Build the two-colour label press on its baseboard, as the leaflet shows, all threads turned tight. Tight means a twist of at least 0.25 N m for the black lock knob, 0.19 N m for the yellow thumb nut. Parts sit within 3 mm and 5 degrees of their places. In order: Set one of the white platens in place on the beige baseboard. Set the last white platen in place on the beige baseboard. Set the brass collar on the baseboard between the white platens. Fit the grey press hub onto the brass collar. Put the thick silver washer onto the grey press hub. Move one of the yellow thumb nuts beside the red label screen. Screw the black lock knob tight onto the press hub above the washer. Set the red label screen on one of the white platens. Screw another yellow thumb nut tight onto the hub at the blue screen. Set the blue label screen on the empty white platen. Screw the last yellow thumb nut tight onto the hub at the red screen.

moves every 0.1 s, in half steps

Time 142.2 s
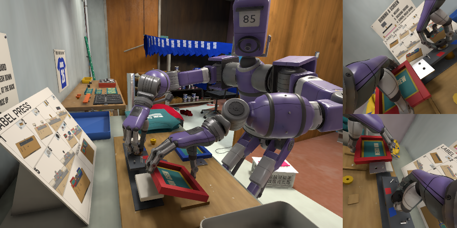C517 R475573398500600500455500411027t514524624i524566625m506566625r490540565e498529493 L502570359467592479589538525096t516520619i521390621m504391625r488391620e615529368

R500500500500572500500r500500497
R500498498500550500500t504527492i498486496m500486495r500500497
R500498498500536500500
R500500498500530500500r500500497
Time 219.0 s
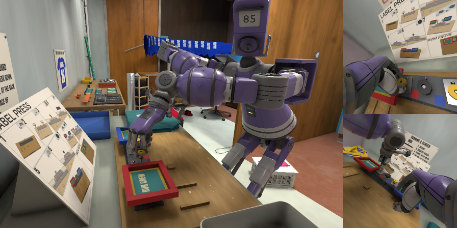C517 R505557439481595475419471450036t515521624i524572626m506572626r490540566e495494524 L480569383500600500560500580017t516470624i523437625m507439625r490457556e569520387

hold
hold
Lt500486496
L500502500
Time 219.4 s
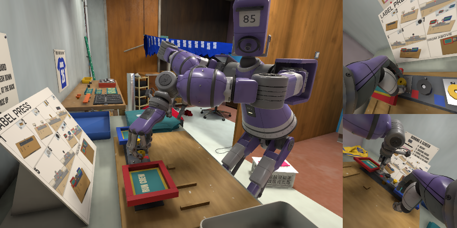C517 R505557439481595475419471450036t515521624i524572626m506572626r490540566e495494524 L480570383500600500560500580017t515470624i524437625m506438625r490457556e569521387

L500506500
L500512500
L500512498
L500510498500508500500
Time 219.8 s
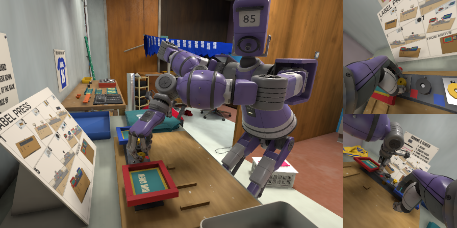C517 R505557439481595475419471450036t515521624i524572626m506572626r490540566e495494524 L480571383500600500561500580017t515470624i524437624m506439624r490457556e569522387

L500504498500524500500t501485496i498507498m500507498
L500504498500536500500t502482495i498508498m500508498
L500504498500540500500t502480494i498509497m500508497
L500504500500540500500t501479493i499510497m500508496e525502482
